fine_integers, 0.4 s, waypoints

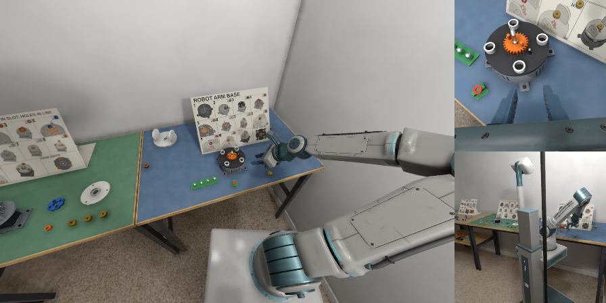R 454 35 93, 35 57 -75, 85 -52 0, 38. Base. Head 2 48. Camera 2 153 643, 67 2 -74, 4 -100 0
45367,3529,9298,-23122,-12977,-8841,3753,0,0,0,351,8375

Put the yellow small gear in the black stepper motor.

42490,-6259,5891,-19909,-14583,-9261,3753,-3,-1,3,344,8347
